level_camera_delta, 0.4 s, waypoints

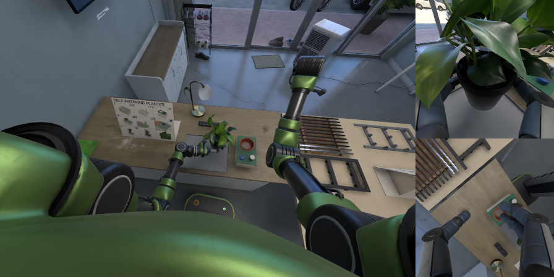R 438 547 456, 11 96 -27, -64 -14 -75, 52, tips 0 -35 145, 12 34 147, -12 34 147. L 51 803 408, 71 26 65, 68 0 -74, 78, tips 0 49 145, 12 -47 146, -12 -44 146. Base. Head 11 62. Camera 955, 0 88 47, 100 0 0

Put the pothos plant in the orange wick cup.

R500500500500500500501t500500500i500500500m500500500 L666467510500533500486t500476498i500520498m500520497 B500500500
